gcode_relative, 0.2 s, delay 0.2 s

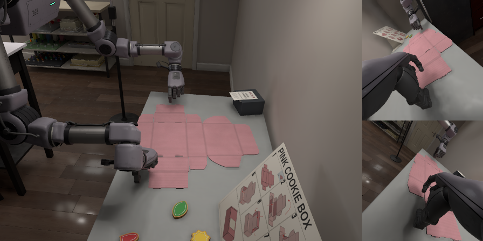R 401 -223 816, 3 14 -99, 15 98 14, 29, tips 16 16 110, 24 76 110, 5 44 74, -11 40 66, -27 37 59. L 473 260 829, 1 -11 -99, -9 99 -11, 30, tips 16 -16 109, 24 -79 112, 5 -44 74, -11 -40 66, -27 -38 60. Base. Camera 551 -922 1506, -2 83 -56, 100 4 2

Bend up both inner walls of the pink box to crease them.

T1 G91 G1 X33.9 Y-15.6 Z2.9 A0.2 B0.2 C4.4 S29.0
T1 M100 (thumb) 0.0 -1.1 -0.2
T1 M100 (index) -0.3 2.1 -0.9
T1 M100 (little) 0.0 0.0 1.1
T2 G91 G1 X-3.5 Y-5.0 Z-1.4 A-0.4 B-0.2 C-0.5 S29.2
T2 M100 (thumb) 0.1 2.3 -0.1
T2 M100 (index) -0.2 -2.1 -0.6
T2 M100 (middle) 0.0 0.2 1.0
T2 M100 (ring) -0.1 -0.2 1.0
